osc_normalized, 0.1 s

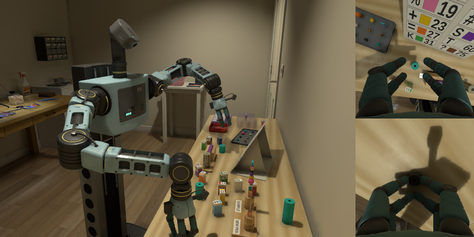R 525 -334 16, 0 0 -100, 83 -56 0, 18, tips 19 -18 130, 19 17 131, -19 6 127, -19 -7 127. L 440 340 167, 32 12 -94, 34 -94 0, 33, tips 19 25 131, 19 -25 131, -19 -25 131, -19 25 131. Base. Camera 826 -926 575, -45 85 -28, 89 46 -1

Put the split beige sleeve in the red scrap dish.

[-0.001, 0.000, 0.043, 0.000, 0.000, 0.000, 0.93, 0.000, 0.000, 0.000, 0.000, 0.000, 0.000, 0.000, 0.000, 0.000, 0.000, 0.000, 0.000, 0.000, 0.000, 0.000, 0.000, 0.000, 0.000, 0.41, 0.000, 0.000, 0.000, 0.000, 0.000, 0.000, 0.000, 0.000, 0.000, 0.000, 0.000, 0.000, 0.000, 0.000, 0.000]
